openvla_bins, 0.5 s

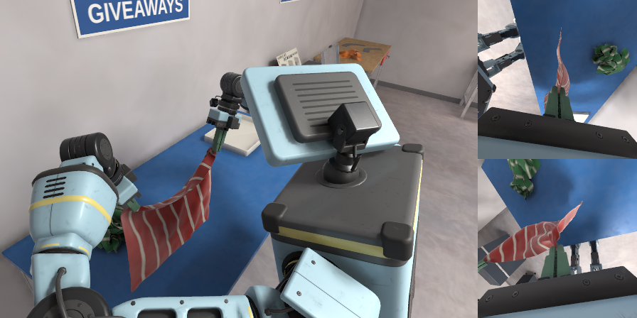R -72 -37 992, -28 93 23, 61 -1 79, 2. L -257 112 738, 14 59 79, -75 -46 48, 2. Base. Camera 1694, 8 -83 -56

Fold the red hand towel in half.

127 108 130 120 131 130 0 127 117 119 132 116 111 0 128 128 128
